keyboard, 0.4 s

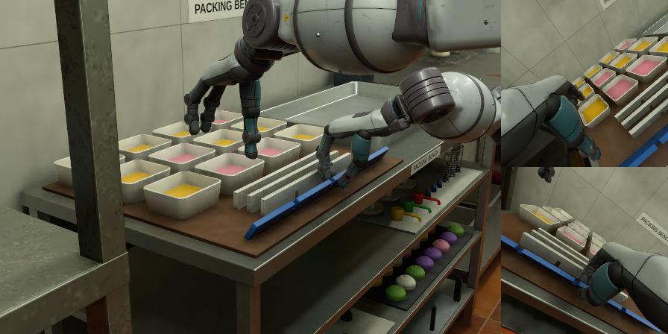R 175 436 1219, -21 97 15, -79 -26 56, 14, tips 22 41 153, 30 75 155, 6 75 154. L -45 301 1053, -10 99 9, 68 13 -72, 111, tips 21 8 153, 30 -123 155, 5 -124 154. Base. Camera 479, 0 32 95, 100 0 0

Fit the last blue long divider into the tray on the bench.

R> x14 thumb 1 4 -1 index 0 -2 0 middle 0 -1 0
